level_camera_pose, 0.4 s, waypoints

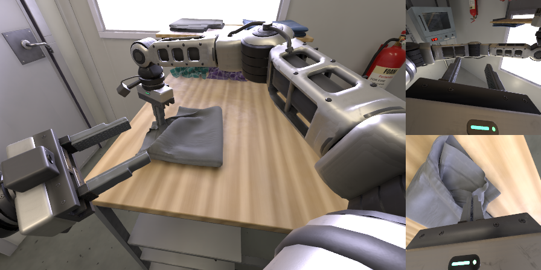R -141 327 466, 0 100 0, -79 0 61, 3. L -102 162 177, 81 -10 58, -58 -29 76, 56. Base. Head -34 40. Camera 1191, 0 64 77, 100 0 0
R465582366500600500421500561003 L474541294581490558442471576056 B500500500 E500500

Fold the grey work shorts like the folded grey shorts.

R463580371500600500433499574001
